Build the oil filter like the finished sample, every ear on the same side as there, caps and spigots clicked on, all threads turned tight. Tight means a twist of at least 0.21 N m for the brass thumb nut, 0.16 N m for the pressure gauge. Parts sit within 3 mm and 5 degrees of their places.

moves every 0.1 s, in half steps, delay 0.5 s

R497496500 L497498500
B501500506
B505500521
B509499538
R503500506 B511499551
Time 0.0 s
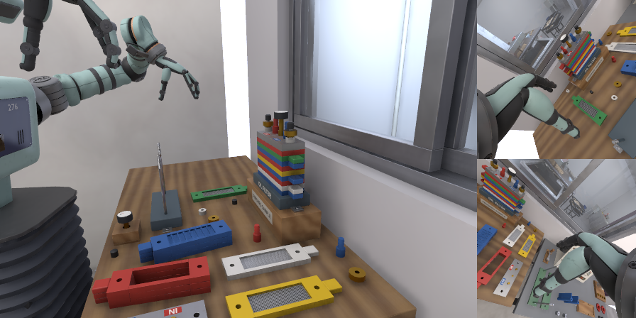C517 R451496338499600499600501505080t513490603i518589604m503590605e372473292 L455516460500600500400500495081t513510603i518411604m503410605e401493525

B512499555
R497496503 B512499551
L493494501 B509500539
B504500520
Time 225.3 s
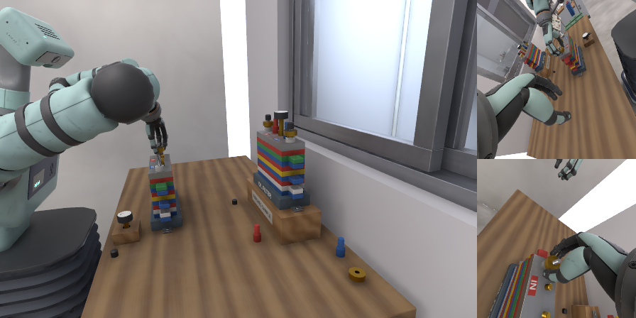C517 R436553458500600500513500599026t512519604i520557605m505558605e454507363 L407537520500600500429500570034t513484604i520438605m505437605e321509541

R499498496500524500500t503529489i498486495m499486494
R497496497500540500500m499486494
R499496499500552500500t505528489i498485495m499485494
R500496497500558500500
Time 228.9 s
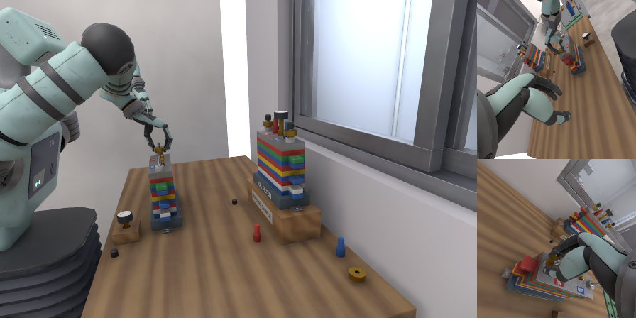C517 R436553458500600500600500496018t515523604i521552605m506557606e438488391 L407537520500600500429500570034t513484604i520438605m505437605e322509541

R497494489501560501500
R496494487500562500500
R494494489500562500500
R493494490500558500500e493518530
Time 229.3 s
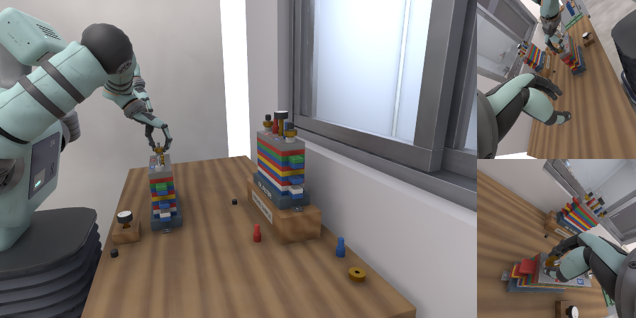C517 R437553458500600500595500468019t513523604i521552605m508557606e435488397 L407537520500600500429500570034t513484604i520438605m505437605e321509541

R493494490500536500500
R493494490499514501500t509528488m496481491
hold
Rt511529488i497490496
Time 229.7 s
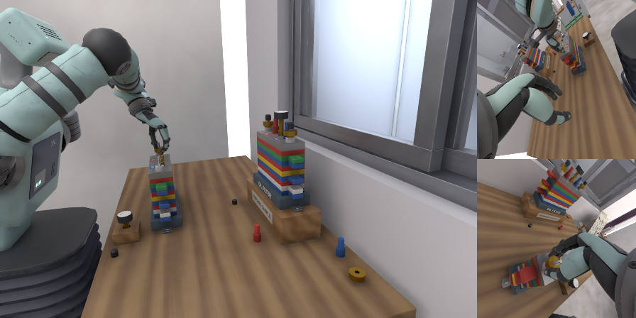C517 R437553458500600500572500430019t511522604i521551605m508557606e431489403 L407537520500600500429500570034t513484604i520438605m505437605e321509541

R497496494500500500500
hold
hold
Rt505526489
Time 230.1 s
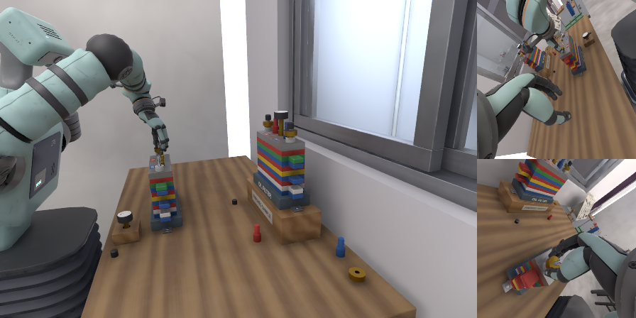C517 R437553458500600500560500420019t511522604i521551605m508557606e431490405 L407537520500600500429500570034t513484604i520438605m505437605e321508541

Rt498520491
Rt494516493i498489496m498483494
Rt493511495
hold
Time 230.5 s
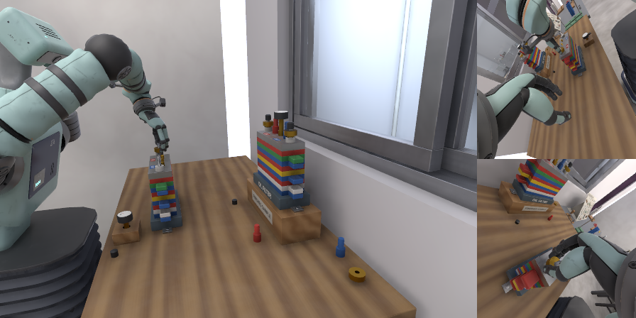C517 R438553458501600500561499420012t521528603i520549604m507556605e431491406 L407537520500600500429500570034t513484604i520438605m505437605e321508541

Rt496510496
Rt494499501i500498499m500493496
Rt491481505i501512502m501506499
Rt490471506i501519502m501513500
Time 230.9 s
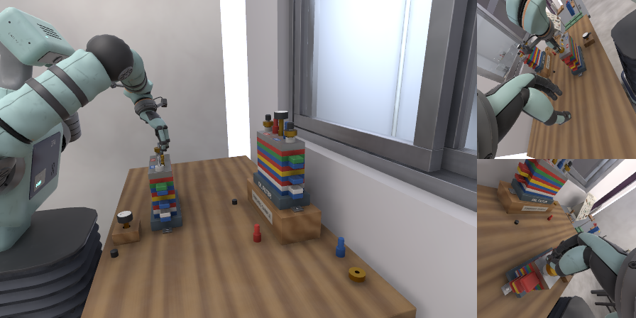C517 R439553458501600500560499420000t523541598i518547603m505553605e431491406 L408537519500600500429500570034t513484604i520438605m505437605e321508541

Rt488468506i501516501m500513500
Rt486465505
Rt485466503m500503500
R486500500t483464501
Rt481462499m500499500
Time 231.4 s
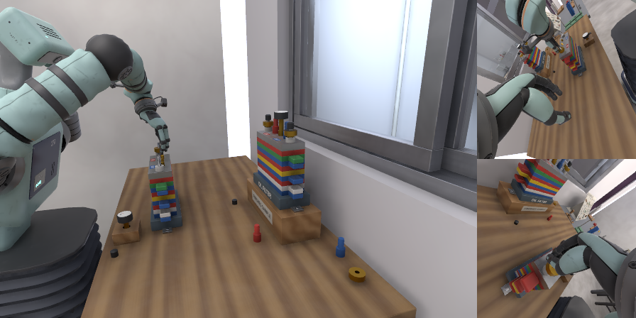C517 R438553458501600500560499420006t524538599i519557605m506558605e431490406 L408537519500600500429500570034t513484604i520438605m505437605e321508541

Rt484477497
Rt500506501
Rt506516502
Rt507515502
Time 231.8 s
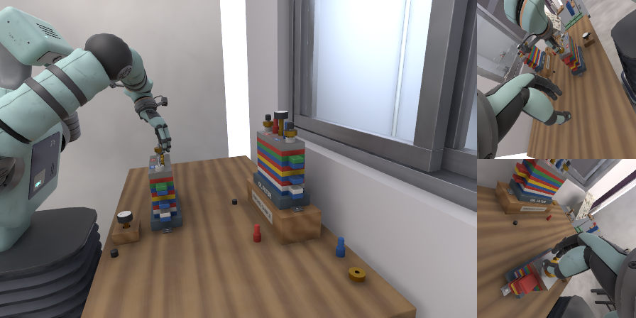C517 R438553457500600500559500419035t520518604i520566605m506566605e431490405 L408537519500600500429500570034t513484604i520438605m505437605e321508541

hold
hold
hold
hold
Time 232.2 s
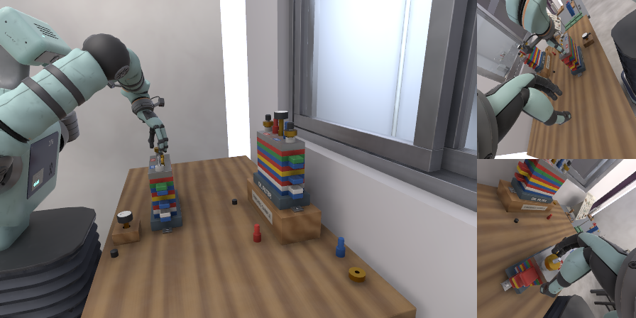C517 R437553458500600500560500420048t509504604i520566605m505566605e431491406 L407537520500600500429500570034t513484604i520438605m505437605e321508541

Rt500501500
hold
hold
hold
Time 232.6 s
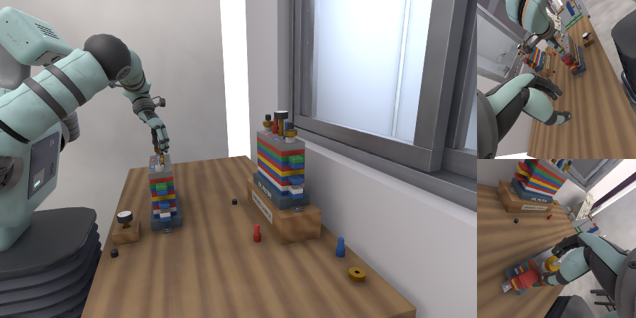C517 R437553458500600500560500420041t512512604i520566605m505566605e431491406 L407537520500600500429500570034t513484604i520438605m505437605e321508541

R496480496500502500500
R493460493
R494442494
R496432496
R497442497
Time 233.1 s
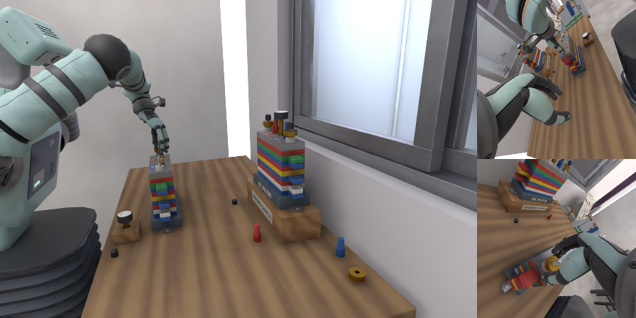C517 R437553458500600500560500420040t512513604i520566605m505566605e431491406 L407537519500600500429500570034t513484604i520438605m505437605e322508541

R499458496
R500478497
hold
hold
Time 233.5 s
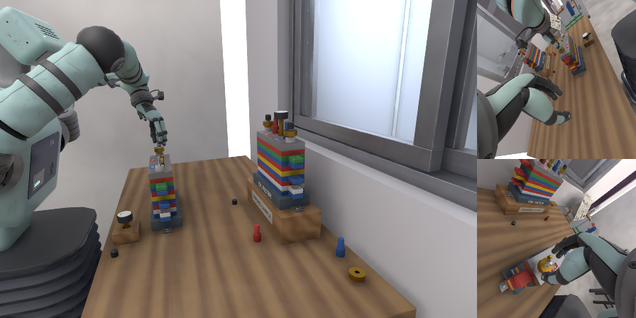C517 R436544457500600500559500420040t512513604i520566605m505566605e426484404 L407537519500600500429500570034t513484604i520438605m505437605e321508541

R497496497
R497496497 B500499501
B500493505
B500481514
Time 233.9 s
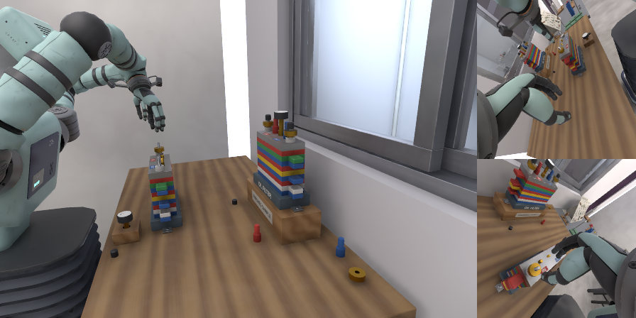C517 R436537457500600500559500420040t512513604i520566605m505566605e423481403 L407537520500600500429500570034t513484604i520438605m505437605e322508541

R500496492503500500500 B501468524
R501496484 B502456533
B502447539
B502442544
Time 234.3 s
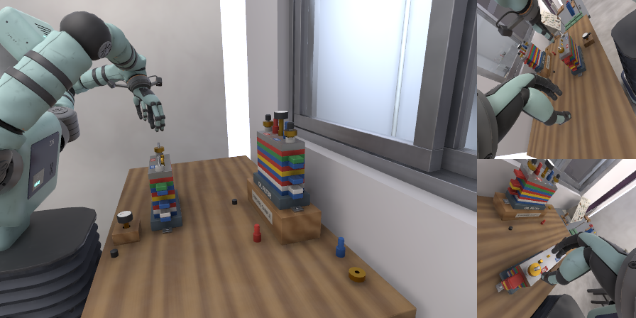C517 R436537458500600499560499420040t512513604i520566605m505566605e424480403 L407537520500600499429500570034t513484604i520438605m505437605e321508540

B503439546
B503440546
B503443543
B502450538
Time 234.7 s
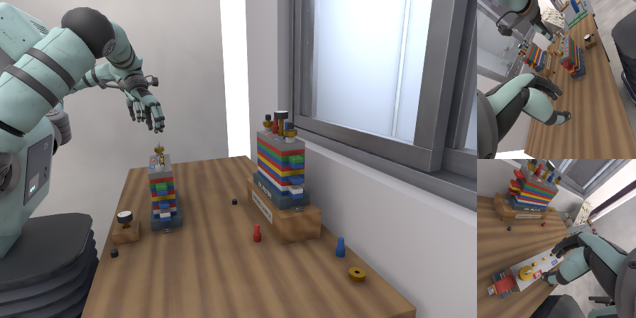C517 R438537448500600500567500426040t512513604i520566605m505566605e431480392 L402537507500600500422500563034t513484604i520438605m505437605e315508521

B501460531
B501472522
B500485511
hold
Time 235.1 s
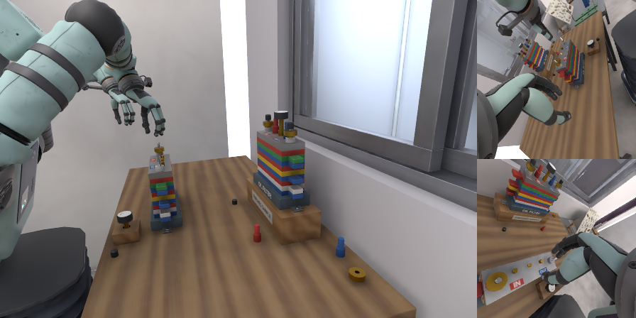C517 R440537437500600500577500436040t512513604i520566605m505566605e441481381 L397537490500600500414500552034t513484604i520438605m505437605e309508491

hold
hold
hold
hold
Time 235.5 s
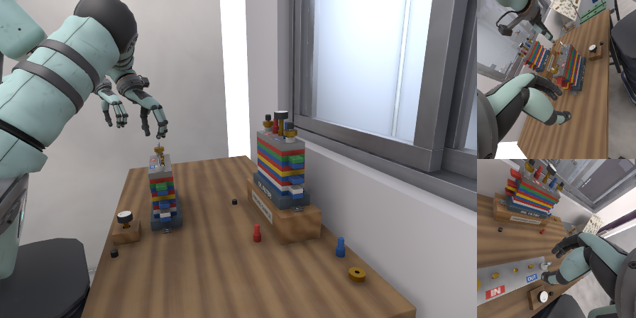C517 R443537430500600501581501441040t512513604i520566605m505566605e447481376 L396537481500600500411500545034t513484604i520438605m505437605e307508476

hold
hold
hold
R517504486500496500500t500499500i500501500m500501500
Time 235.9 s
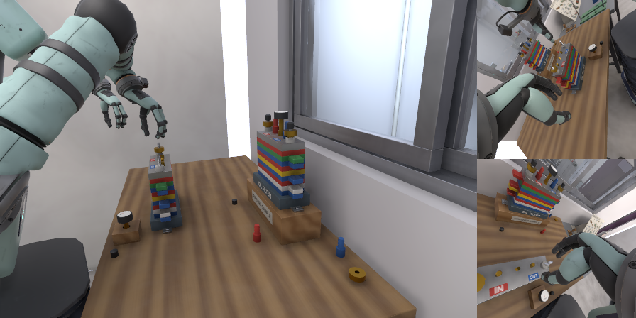C517 R442537432500600500581500441040t512513604i520566605m505566605e447481376 L395537482500600500411500546034t513484604i520438605m505437605e307508476

R540512472500490500500
R564522456500484500500
R582528446500482500500
R591532441500480500500
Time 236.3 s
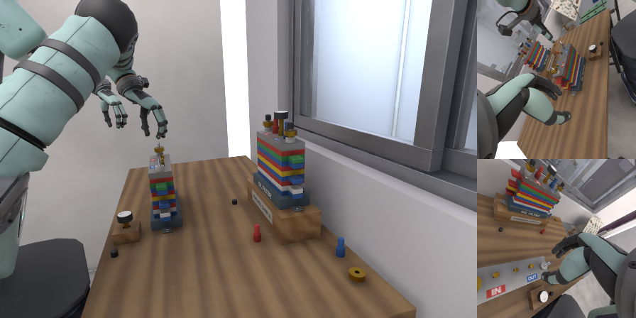C517 R442537431500600500581500441040t512513604i520566605m505566605e447481376 L396537482500600500411500546034t513484604i520438605m505437605e307508476

R592532439500478500500
R592532439500478500500e569524425
R591532441499478499500e562528424
R592532439499478499500
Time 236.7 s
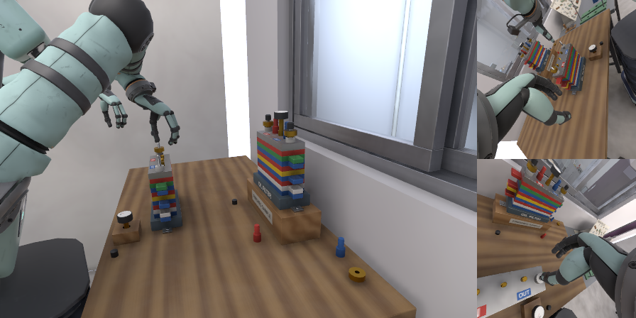C517 R455542423500600500587500450041t512512604i520566605m505566605e459481366 L396537482500600500411500546034t513484604i520438605m505437605e307508476

R592532439500478500500
R591532441500478500500
R589534439500478497500
R589534439500478497500
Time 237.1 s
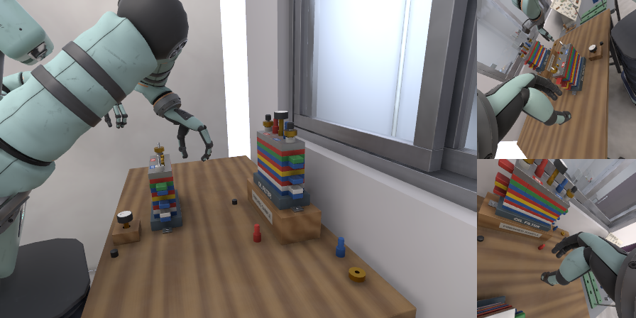C517 R476549411500600500594501466041t512512604i520567605m505566605e475486349 L396537482500600500411500546034t513484604i520438605m505437605e307508476

R592532439500478500500
R593532441500478500500
R593532441501480499500
R591532441501480499500
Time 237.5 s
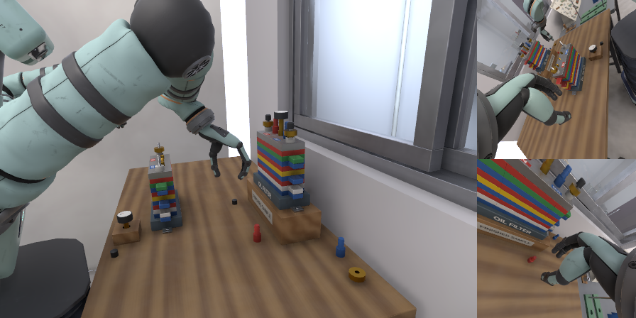C517 R496557398500600500598500483041t512512604i520567605m505566605e483492330 L396537482500600500411500546034t513484604i520438605m505437605e307508476

R591532441500478497500
R593532441500478497500
R592532442501478499500
R588534443501478499500
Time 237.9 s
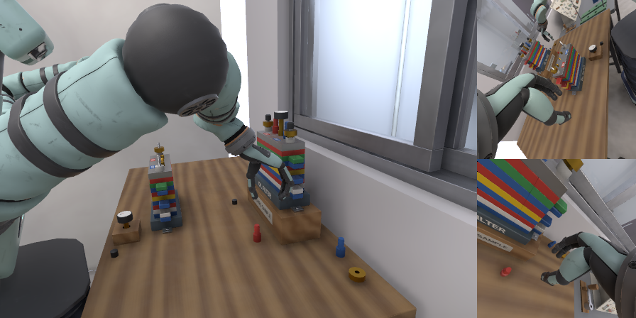C517 R517565385499600500600501499041t512512604i520567605m505566605e486501312 L396537482500600500411500546034t513484604i520438605m505437605e307508476

R581538448501482499500
R555538465501488499500
R528534483501492499500
R511518494
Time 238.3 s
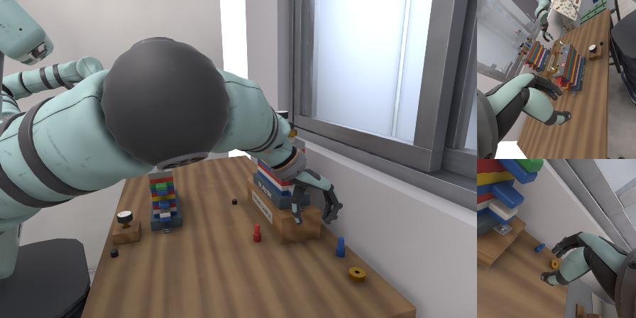C517 R537573372499600500599501516041t512512604i520567605m505566605e486509301 L396537482500600500411500546034t513484604i520438605m505437605e307508476

R501504499
hold
hold
hold
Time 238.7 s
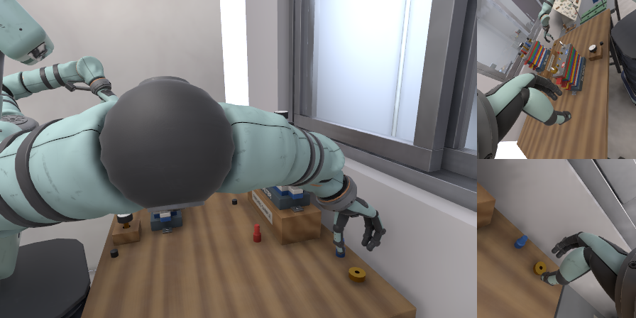C517 R550582364499600500596500527041t512512604i520567605m505566605e487514299 L396537482500600500411500546034t513484604i520438605m505437605e307508476

hold
hold
R499496501
hold
hold
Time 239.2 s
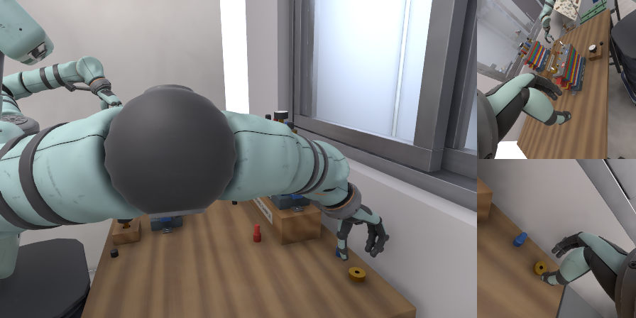C517 R551583364500600500596500527041t512512604i520567605m505566605e487515299 L396537482500600500411500546034t513484604i520438605m505437605e307508476

hold
R499512499
R499528499
R499534499499500499500
R499532499
R499528499500500500500
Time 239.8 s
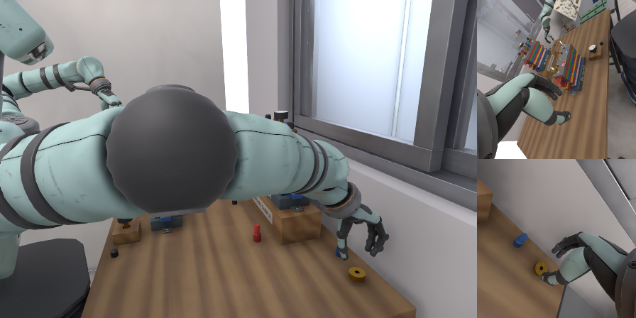C517 R551583365500600500596500527041t512512604i520567605m505566605e487515299 L396537482500600500411500546034t513484604i520438605m505437605e307508476

R496524499
R497512500
hold
hold
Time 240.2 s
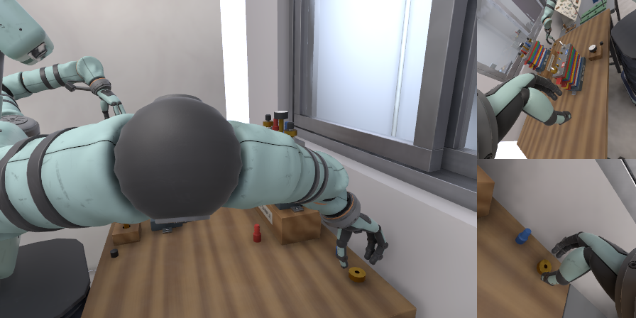C517 R551589364500600500596500527041t512512604i520567605m505566605e489518301 L396537482500600500411500546034t513484604i520438605m505437605e307508476

hold
hold
R499498499t500505500i500495500m500495500
hold
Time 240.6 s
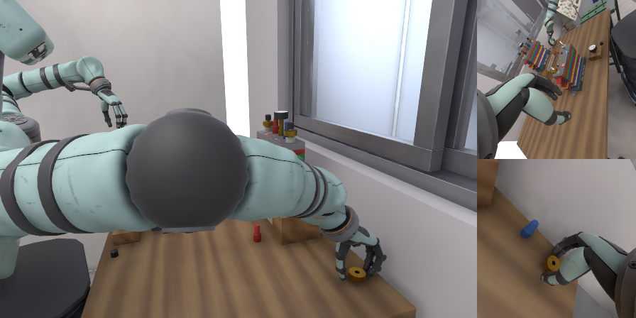C517 R551594365500600500596500527041t512512604i520567605m505566605e489519301 L396537482500600500411500546034t513484604i520438605m505437605e307508476

R499498499t500505500i500495500m500495500
Rt500504500i500495500m500495500
Rt500504500i500495500m500495500
Rt500504500i500495500m500495500
Rt500504500i500495500m500495500
Rt500499500i500495500m500499500
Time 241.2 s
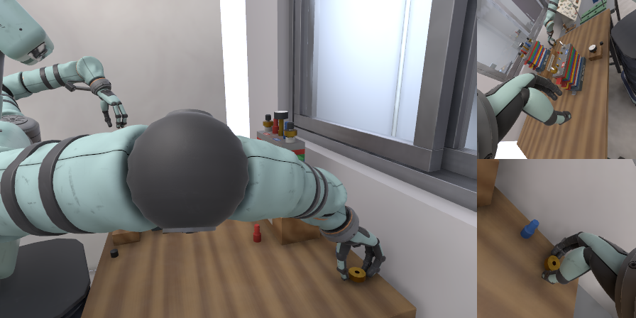C517 R551594365500600500596500527032t513516604i520562605m505562605e489519301 L396537482500600500411500546034t513484604i520438605m505437605e307508476

R499494499t500499500i500495500
R499490499t500505499i500499499m500497499
R494472500t501512497i500498498m500495498
R489454503t501512498i500498499
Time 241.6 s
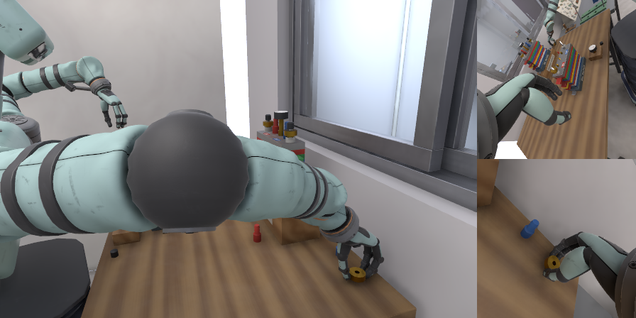C517 R551594365500600500596500527024t513520605i520556605m505557606e489519301 L396537482500600500411500546034t513484604i520438605m505437605e307508476

R467436516t501511498i499496499m500495498
R442426530t501511498i499495499m499493498e487462496
R421434542t501512497i499494499e490462504
R408448549t501514496i499494498m500492497
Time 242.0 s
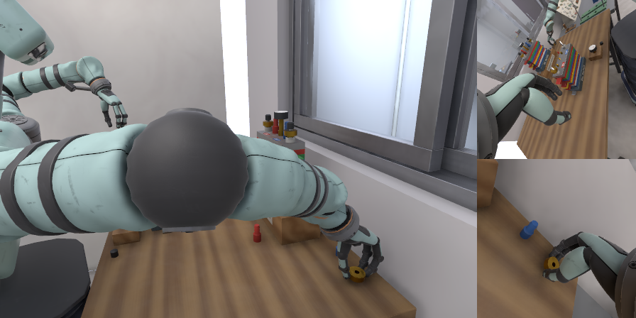C517 R551592365500600500596500527022t513520604i520554605m506556605e489518301 L396537482500600500411500546034t513484604i520438605m505437605e307508476

R404456554t501515496i499494498m500492497
R402456552
R402456552
R402458552
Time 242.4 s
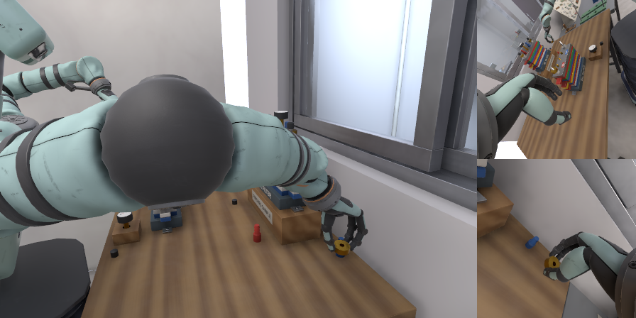C517 R539578371501600500596499527021t513521604i520554605m505556605e486511299 L396537482500600500411500546034t513484604i520438605m505437605e307508476

R402458552
R402456552e497460559
R402458552
R402458552
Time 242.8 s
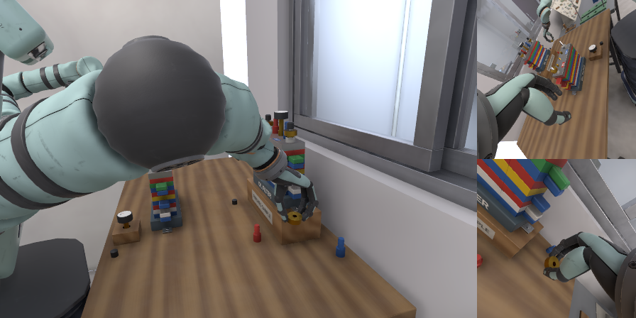C517 R519569382501600500596499527020t513521604i520554605m505556605e485505303 L396537482500600500411500546034t513484604i520438605m505437605e307508476

R402458552
R405456552
R405456552
R404456551
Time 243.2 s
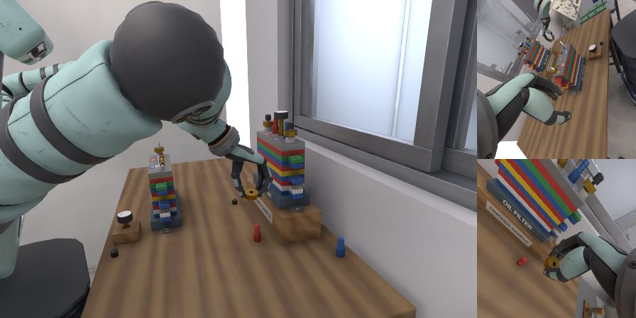C517 R498560394501600500596499527020t513521604i520554605m505556605e485497315 L396537482500600500411500546034t513484604i520438605m505437605e307508476

R404458551
R405458549
R407460548
R412466545
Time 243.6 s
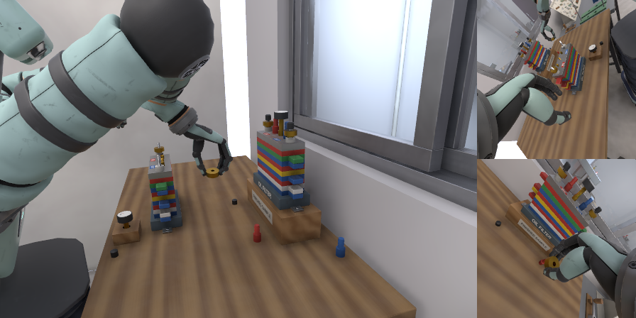C517 R477551406501600500596499527020t513521604i520554605m505556605e480488332 L396537482500600500411500546034t513484604i520438605m505437605e307508476

R435484534
R460502520
R482506507
hold
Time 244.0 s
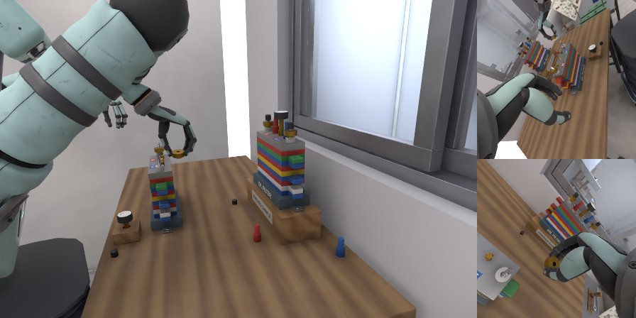C517 R456543417501600500596499527020t513521604i520554605m505556605e470481349 L396537482500600500411500546034t513484604i520438605m505437605e307508476

hold
hold
hold
hold
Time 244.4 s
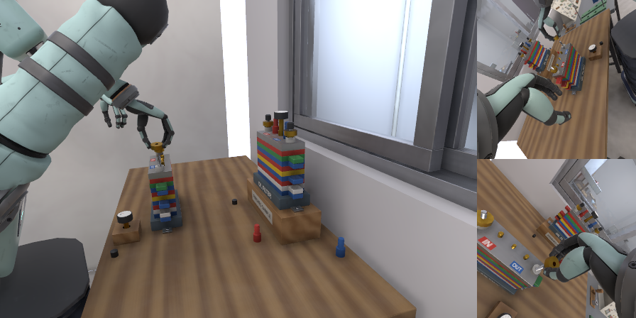C517 R446542423500600500596500527020t513521604i520554605m505556605e464479357 L396537482500600500411500546034t513484604i520438605m505437605e307508476

hold
hold
hold
R500496494
hold
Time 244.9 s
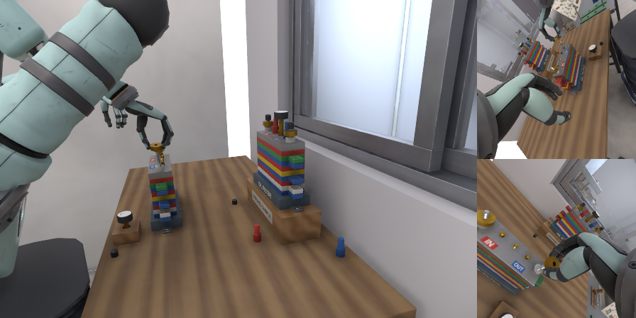C517 R446542423500600500596500527020t513521604i520554605m505556605e465479357 L396537482500600500411500546034t513484604i520438605m505437605e307508476

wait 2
R500500497
R501502499
R501504499
R500504497
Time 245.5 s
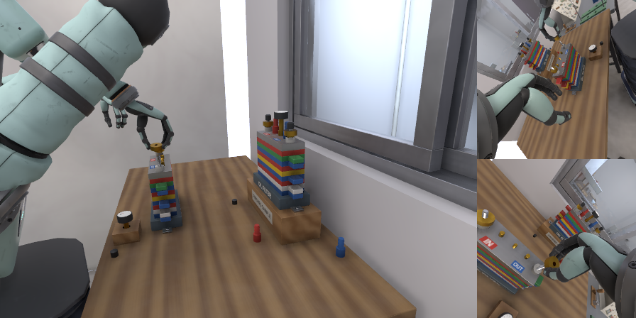C517 R446542423500600500596500527020t513521604i520554605m505556605e465479357 L396537482500600500411500546034t513484604i520438605m505437605e307508476

R500506497
R500506497t500514496m500491497
R500506497
R497506497
R497506497
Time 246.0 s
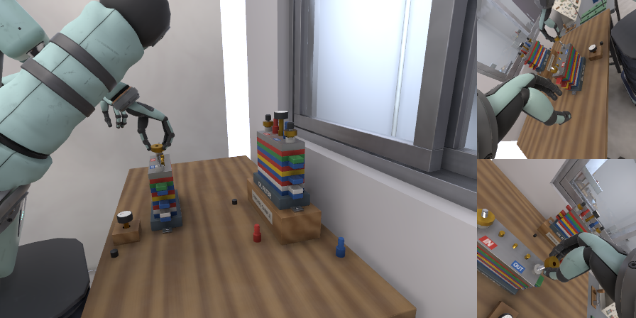C517 R446543423500600500596500527020t513521604i520554605m505556605e465480357 L396537482500600500411500546034t513484604i520438605m505437605e307508476

R499506499
R499508499
R499508499
R499506499
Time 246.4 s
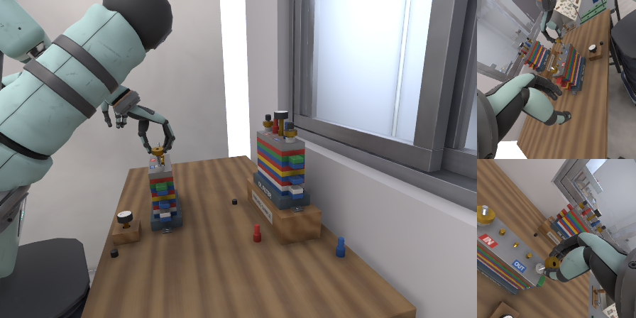C517 R446545423500600500596500527020t513521604i520554605m506556605e466481358 L396537482500600500411500546034t513484604i520438605m505437605e307508476

R497506497
R499508496
R500508497
R500508497
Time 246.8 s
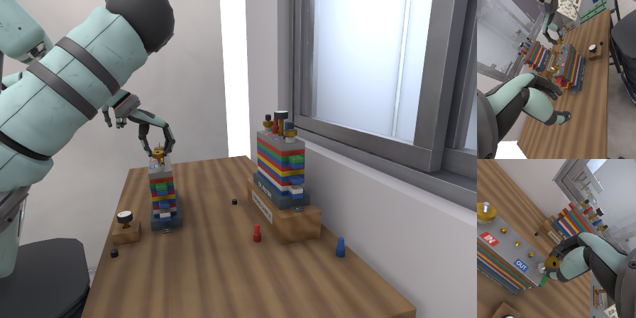C517 R446548423500600500596500527020t512521604i520554605m506556606e466482359 L396537482500600500411500546034t513484604i520438605m505437605e307508476

R499506496
R499504496
hold
R499496496
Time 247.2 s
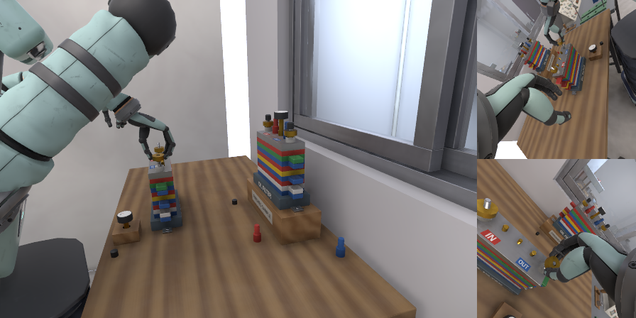C517 R446550423500600500596500527020t512521604i520554605m506556606e466483360 L396537482500600500411500546034t513484604i520438605m505437605e307508476

hold
hold
hold
hold
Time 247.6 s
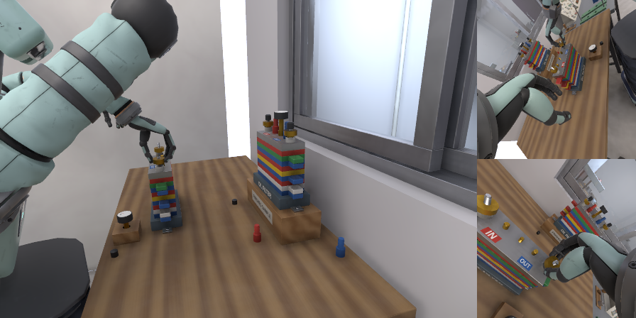C517 R446551423500600500596500527020t512521604i520554605m506556605e466483361 L396537482500600500411500546034t513484604i520438605m505437605e307508476

hold
R499496496500512500500t501516495i499493498m499490495
R499496496500526500500t502518495m499489495
R500496497501540501500
R501496496501554501500
R501496496500576500500i498493498
R501496496500596500500
R501496496500604500500
